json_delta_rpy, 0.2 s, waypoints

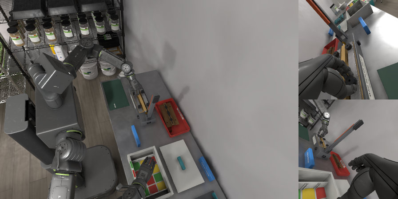R 365 -340 1042, 31 33 -89, 61 65 45, 81, tips 13 -11 103, 18 89 104, 3 89 105, -11 90 102, -24 88 86. L 488 211 935, 0 0 -100, -33 94 0, 17, tips 13 -26 104, 20 -54 105, 5 -55 105, -8 -34 51, -18 -33 45. Base. Camera 232 -575 1978, 26 54 -80, 93 -35 7

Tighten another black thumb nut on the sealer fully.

{"right": {"position": {"x": 0.0, "y": 0.2, "z": 0.1}, "thumb": {"thumb_x": 0.1, "thumb_y": 0.4, "thumb_z": 0.4}, "index": {"index_x": 0.0, "index_y": 0.1, "index_z": 0.0}, "middle": {"middle_x": 0.0, "middle_y": 0.2, "middle_z": 0.0}, "ring": {"ring_x": 0.0, "ring_y": 0.2, "ring_z": -0.1}, "little": {"little_x": 0.1, "little_y": 0.2, "little_z": 0.1}}, "left": {"position": {"x": 0.2, "y": 0.2, "z": -0.5}, "rotation": {"roll": 0.0, "pitch": 0.1, "yaw": -6.0}, "grip": 0.02, "thumb": {"thumb_x": 2.5, "thumb_y": -22.0, "thumb_z": -9.0}, "index": {"index_x": -1.0, "index_y": 11.0, "index_z": -3.5}, "middle": {"middle_x": 0.0, "middle_y": 12.0, "middle_z": -4.5}, "ring": {"ring_x": 0.0, "ring_y": 0.0, "ring_z": -1.8}, "little": {"little_x": 0.4, "little_y": 0.0, "little_z": -1.2}}}
